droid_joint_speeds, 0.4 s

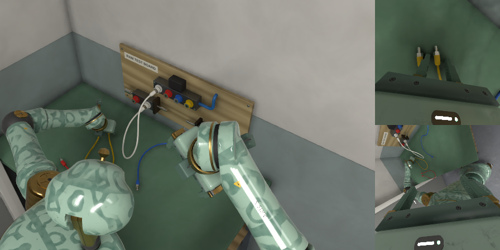R joints 145 29 -66 96 -82 111 -127, 329 -29 1326, 12 52 -85, 4 -86 -52, 110. L joints 84 89 -100 87 -132 46 46, 462 663 796, 40 34 -85, 65 -76 0, 36. Torso joints 247. Base. Camera 8 -418 1943, 45 55 -70, 79 -61 2

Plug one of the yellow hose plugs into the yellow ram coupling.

[0.00, 0.00, 0.00, 0.00, 0.00, 0.00, 0.00, 0.00, 0.00, 0.00, 0.00, -0.01, 0.01, -0.01, 0.00, 1.00, 0.000, 0.000, 0.000, 0.000]
